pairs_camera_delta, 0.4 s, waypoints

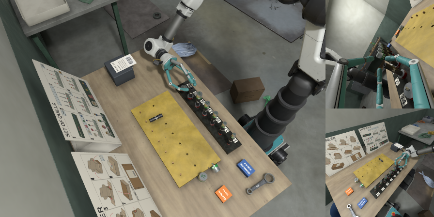R 127 -107 1016, 60 70 -38, 1 47 88, 37, tips 0 -25 199, 21 12 199, -21 12 199. Base. Camera 946, -4 -49 -87

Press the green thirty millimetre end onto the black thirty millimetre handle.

position x=+16 y=+27 z=-87 rotation rx=+10.7 ry=-13.4 rz=-5.3 grip=+6 thumb thumb_x=+0 thumb_y=-2 thumb_z=+0 index index_x=+2 index_y=+2 index_z=+0 middle middle_x=-3 middle_y=+1 middle_z=+0 | base forward=+0 left=+0 turn_left=+0.0
